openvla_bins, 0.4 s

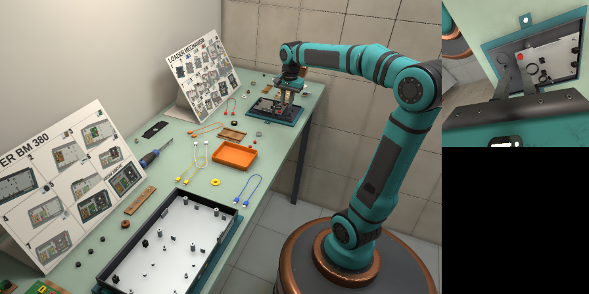R 279 -184 1437, 0 81 59, -85 -31 43, 24. Base. Camera 1613, 0 -81 -59

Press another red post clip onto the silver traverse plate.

91 168 66 128 128 128 56 128 128 128
